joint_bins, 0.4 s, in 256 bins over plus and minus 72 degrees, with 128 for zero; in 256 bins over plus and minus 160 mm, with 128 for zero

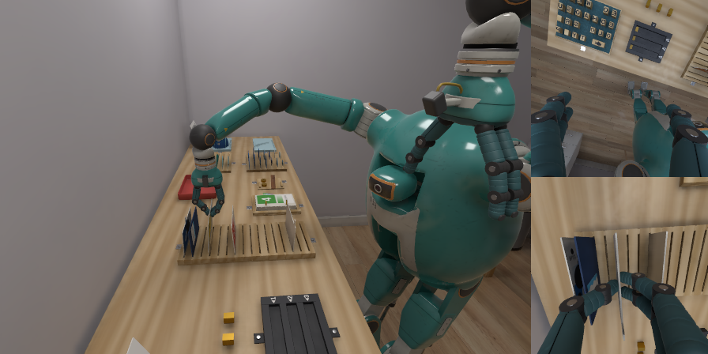R joints 112 50 -111 63 -60 73 43, 600 -238 124, -2 0 -100, -97 26 2, 0, tips 0 -8 144, 12 6 146, -12 6 146. L joints 11 140 27 104 -36 94 -57, 328 292 407, 0 0 -100, 0 -100 0, 126, tips 0 75 145, 12 -74 147, -12 -74 147. Torso joints 465. Base. Camera 707 560 580, -31 -86 -40, -94 34 0

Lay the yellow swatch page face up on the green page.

130 129 129 128 128 130 128 0 128 128 128 128 128 128 128 128 128 128 128 128 128 128 128 128 255 128 128 128 128 128 128 128 128 128 128 128 128 128
